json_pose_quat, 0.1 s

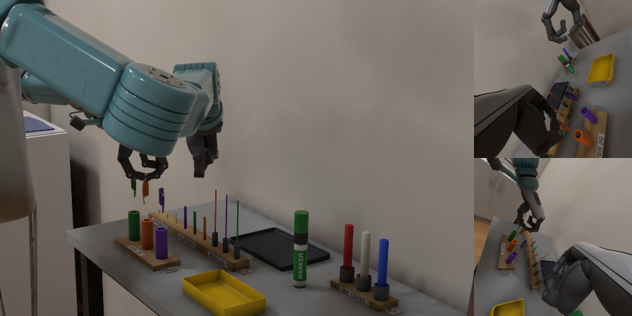R 410 -195 996, 7 8 -99, 67 74 10, 4, tips 17 33 106, 18 61 108, 7 43 74. L 405 11 933, 8 -6 -99, -81 58 -10, 0, tips 17 -36 106, 19 -51 108, 6 -44 66. Base. Camera -284 -1341 1384, 54 80 -26, 83 -55 1
{"right": {"position": [0.410, -0.195, 0.996], "rotation": [0.019, 0.360, 0.931, 0.048], "gripper": 0.004, "thumb": [0.017, 0.033, 0.106], "index": [0.018, 0.061, 0.108], "middle": [0.007, 0.043, 0.074]}, "left": {"position": [0.405, 0.011, 0.933], "rotation": [0.025, -0.456, 0.888, -0.044], "gripper": 0.000, "thumb": [0.017, -0.036, 0.106], "index": [0.019, -0.051, 0.108], "middle": [0.006, -0.044, 0.066]}, "base": [0.000, 0.000, 0.000]}

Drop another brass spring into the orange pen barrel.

{"right": {"rotation": [0.020, 0.360, 0.931, 0.049], "index": [0.018, 0.062, 0.108], "middle": [0.006, 0.043, 0.074]}, "left": {"position": [0.405, 0.011, 0.936], "index": [0.019, -0.052, 0.108]}}
